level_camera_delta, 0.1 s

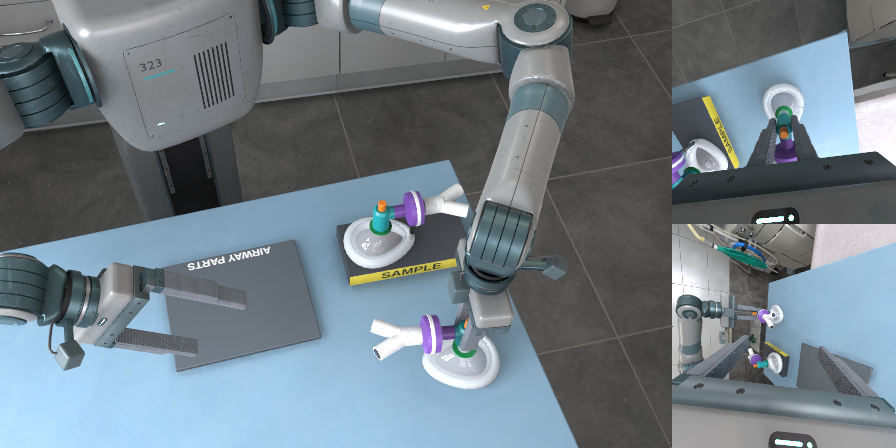R -170 926 486, 81 58 13, -57 82 -9, 128. L 194 1041 532, -3 100 0, 12 0 -99, 26. Camera 1145, 0 82 58, 100 0 0

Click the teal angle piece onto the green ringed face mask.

R500500500500500500500 L504500500500501498474
